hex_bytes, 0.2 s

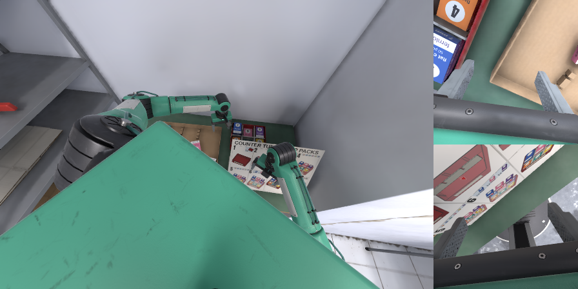R 220 647 228, 0 100 0, 77 0 -64, 110. L 27 714 553, 1 100 1, -98 1 -20, 84. Base. Camera 1658, 0 85 52, 100 0 0

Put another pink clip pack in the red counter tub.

8008008008008008000007BCAB37E97FC80A5B93C5800800800
